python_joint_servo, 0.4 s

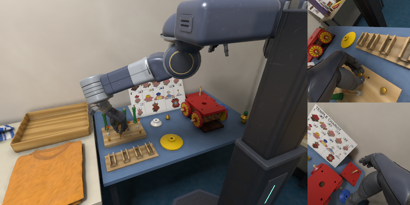R joints 60 79 -52 121 72 -101 39, 422 -218 404, 0 0 -100, 99 17 0, 96, tips 15 -12 123, 21 106 124, 4 106 125, -13 107 122, -28 104 102. L joints 60 67 -109 46 113 -87 -137, 401 391 36, 0 1 -100, 50 86 1, 4, tips 15 -38 124, 23 -57 126, 6 -57 125, -10 -40 62, -21 -39 55. Torso joints 658. Base. Camera -343 458 625, 82 -30 -49, -35 -94 -2
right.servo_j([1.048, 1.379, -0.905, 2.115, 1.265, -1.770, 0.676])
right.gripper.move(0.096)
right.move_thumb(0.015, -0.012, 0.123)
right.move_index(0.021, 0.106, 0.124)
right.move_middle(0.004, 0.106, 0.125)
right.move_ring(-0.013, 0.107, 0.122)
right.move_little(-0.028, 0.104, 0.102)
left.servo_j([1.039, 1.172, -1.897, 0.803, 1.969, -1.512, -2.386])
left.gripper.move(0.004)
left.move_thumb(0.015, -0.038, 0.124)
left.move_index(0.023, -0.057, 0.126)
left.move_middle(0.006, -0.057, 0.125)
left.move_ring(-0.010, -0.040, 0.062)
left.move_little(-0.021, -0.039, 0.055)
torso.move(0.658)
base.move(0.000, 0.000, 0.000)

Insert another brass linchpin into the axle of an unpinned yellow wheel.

right.servo_j([1.048, 1.378, -0.907, 2.115, 1.263, -1.768, 0.675])
left.servo_j([0.968, 1.276, -1.863, 0.993, 1.987, -1.567, -2.274])
left.gripper.move(0.000)
left.move_thumb(0.017, -0.053, 0.118)
left.move_index(0.022, -0.048, 0.123)
left.move_middle(0.006, -0.049, 0.122)
left.move_ring(-0.010, -0.041, 0.057)
left.move_little(-0.021, -0.040, 0.052)
